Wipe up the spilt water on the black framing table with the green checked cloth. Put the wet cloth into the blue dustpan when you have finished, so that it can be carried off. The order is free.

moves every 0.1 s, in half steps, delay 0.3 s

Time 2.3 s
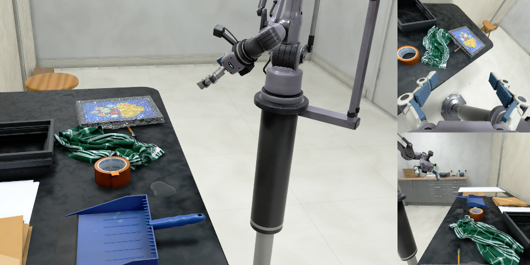C526 R514608570443559557548468581106

hold
R488506503498500500500
R470518506494500498497
R448532509492500496500
R429542512488498495500
R419548514486496493500
R417550516484498495496
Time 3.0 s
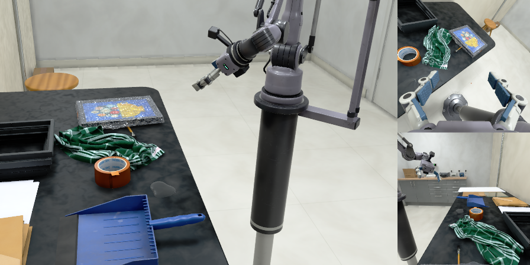C526 R510610571444562555548470582103

R415550517484498495500
R415550515484496495500
R415550515484496495500
R415552515484498495496
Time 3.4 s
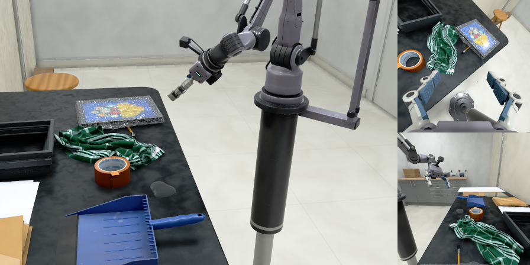C526 R492621574446570548547477585099

R415552515486498493500
R415552515484498493500
R417550516484498495500
R417550516484498495496
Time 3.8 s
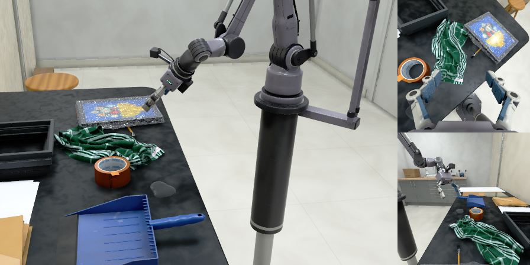C526 R473632577449577538544485588095

R419550514486498495500
R423546514486498495500
R435538512488498495500
R454528508492498496500
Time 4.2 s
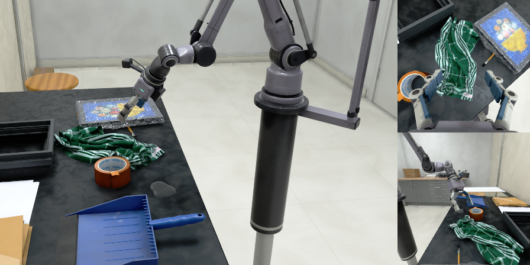C526 R455643581452583528543494590091

R474516503494500498500
R490504501498500500500
hold
hold
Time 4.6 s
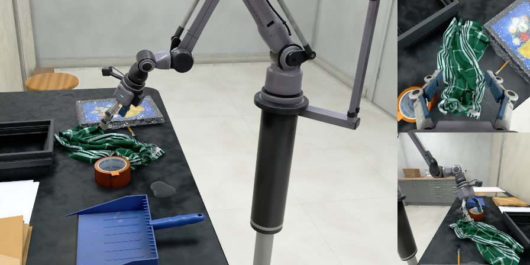C526 R442650583455587521542499591091

R500504500
R494518502
R488536505
R480552507
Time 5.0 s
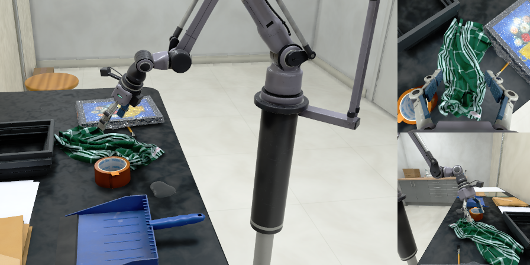C526 R442651583455587521542500591091

R478562509
R482558507
R486550505
R490542505
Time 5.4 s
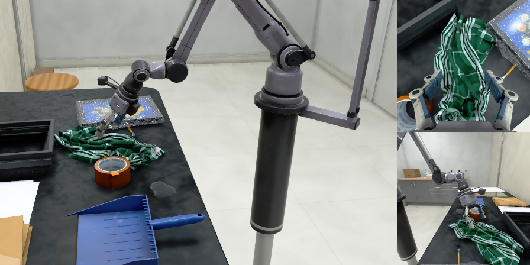C526 R438659584454586521541500591091

R494540504
R496536502
R498530500500500500490
R502512498500500500490
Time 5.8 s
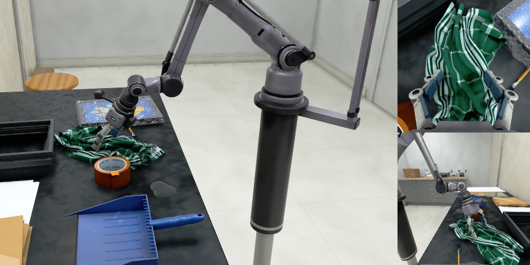C526 R435671585454586521542500591091

R506500498500500498490
R504500498500500498490
R504498498500500498490
R504498498500500500490
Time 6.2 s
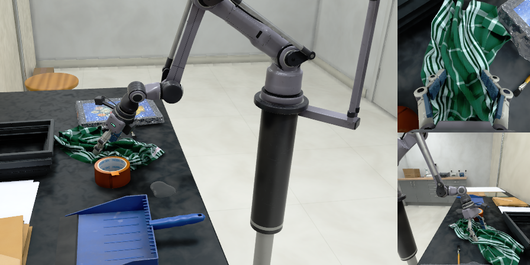C526 R435674585454586521541500591081

R504498498500500500490
R502500498500500498490
R500500498500500498490
R500502498500500500490
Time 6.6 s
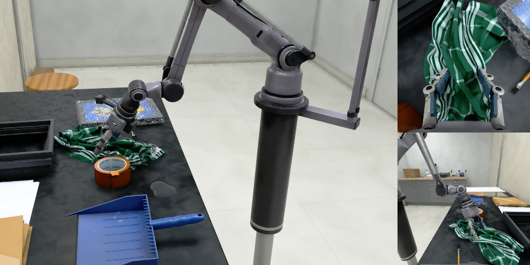C526 R436673585454586521541500591062

R500502500500500500490
R500504500500500500490
R500504500498500500490
R500504498498500500490
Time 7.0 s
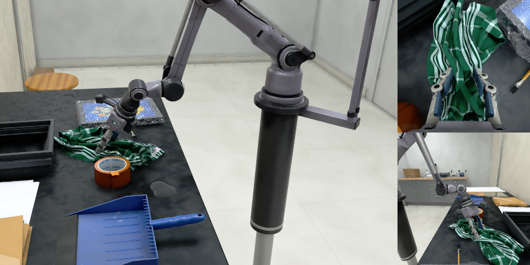C526 R436672585454586521541500591045

R500504500500500498490
R500506498500500498490
R500506498498500500490
R498504498498500500490
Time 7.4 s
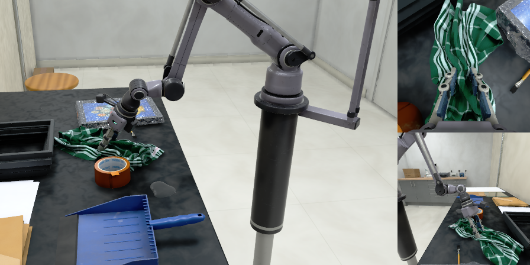C526 R437672585454587521541500591024

R498504500500500500493
R500504500500500500495
R500504498
hold
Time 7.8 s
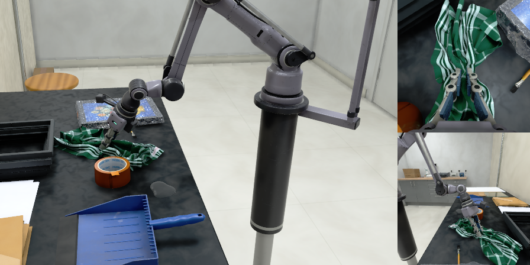C526 R436672585454587521541500591008

hold
R500480498498502498500
R502454496498504500500
R502428496500506500500
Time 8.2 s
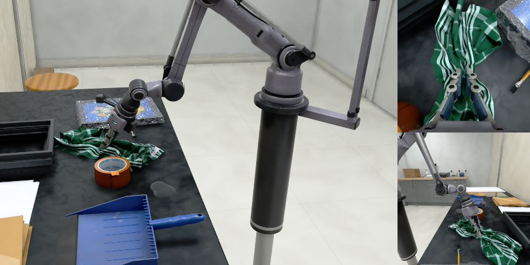C526 R436672585454586521541500591007

R502410494500508500500
R502400494500510500500
R502396494500512502500
R504396494500510502500
